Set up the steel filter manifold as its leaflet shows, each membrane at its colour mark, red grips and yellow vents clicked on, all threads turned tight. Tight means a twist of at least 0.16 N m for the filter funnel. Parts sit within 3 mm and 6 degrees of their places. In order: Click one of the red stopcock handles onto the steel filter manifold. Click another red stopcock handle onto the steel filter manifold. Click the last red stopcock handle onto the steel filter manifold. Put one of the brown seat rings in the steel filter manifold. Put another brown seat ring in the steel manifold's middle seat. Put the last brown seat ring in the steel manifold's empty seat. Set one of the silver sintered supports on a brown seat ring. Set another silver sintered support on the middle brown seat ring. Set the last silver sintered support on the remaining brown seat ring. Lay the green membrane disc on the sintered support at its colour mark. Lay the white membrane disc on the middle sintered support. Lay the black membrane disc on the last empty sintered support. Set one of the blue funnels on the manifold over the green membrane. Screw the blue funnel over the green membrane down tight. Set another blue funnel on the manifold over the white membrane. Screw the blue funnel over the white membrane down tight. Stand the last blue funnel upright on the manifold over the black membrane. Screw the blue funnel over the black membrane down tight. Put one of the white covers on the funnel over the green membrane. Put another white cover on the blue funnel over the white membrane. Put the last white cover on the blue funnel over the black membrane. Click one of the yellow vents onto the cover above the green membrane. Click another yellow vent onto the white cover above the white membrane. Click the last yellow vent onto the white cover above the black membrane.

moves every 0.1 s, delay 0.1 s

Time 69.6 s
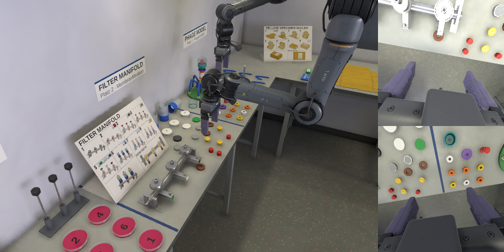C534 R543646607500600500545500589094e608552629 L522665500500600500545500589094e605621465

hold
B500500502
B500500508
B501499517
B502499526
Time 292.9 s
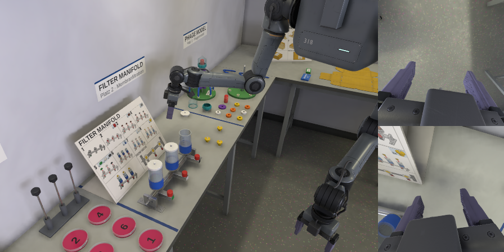C534 R475685558480598500503500600071e576640558 L604711395500600500434500575094e666641459

R507522548501503500500
R508522547501503501500
R509522547500504501500
R511522547500503500500
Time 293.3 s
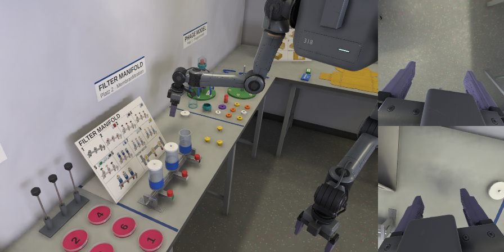C534 R477695579480598502508500600071e577640560 L604711395500600500434500575094e666641459

R511521547501503500500
R513520547501503500500
R516519546500503500500
R517517542
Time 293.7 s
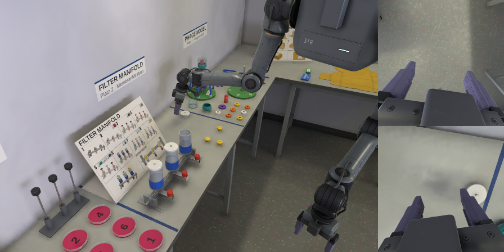C534 R482704600480598503513500599071e576639563 L604711394500600500434500575094e666641459

R515513535500502500500
R513509526
R509506517501501500500
R505503509
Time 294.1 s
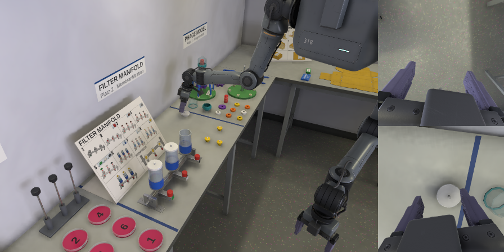C534 R488710615480598502516501599071e575639568 L604711395500600500434500575094e666641459

hold
hold
R500500500
hold
R500504500
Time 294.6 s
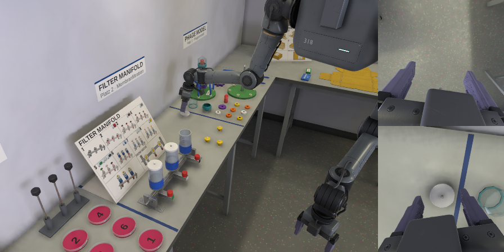C534 R490711619480598503516500599071e575639569 L604711394500600500434500575094e666641459

R500510500
R500515500
R500517499
R500515499
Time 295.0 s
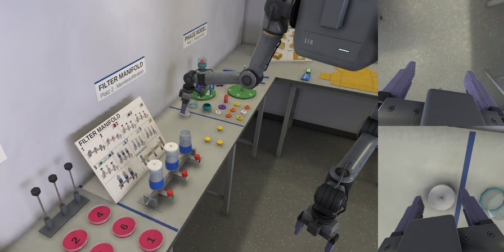C534 R490715619480598503516500599071e574639570 L604711394500600500434500575094e666641459

R500510500
R500506501
hold
hold
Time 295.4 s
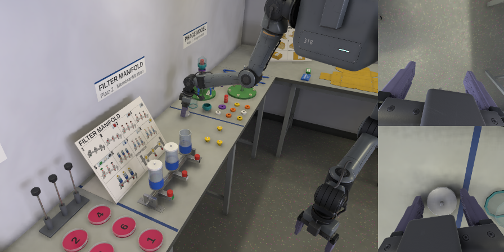C534 R490720619480598503516500599071e573638571 L604711394500600500434500575094e667641459

R500500499500500500475
hold
R500500500
hold
hold
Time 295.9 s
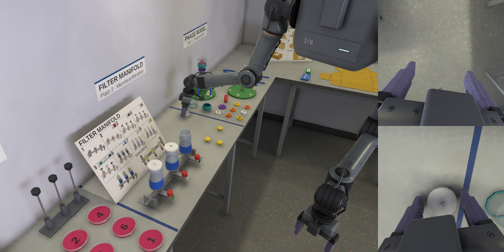C534 R490720618480598503516500599071e573638571 L604711394500600500434500575094e666641459

hold
hold
hold
R500495500
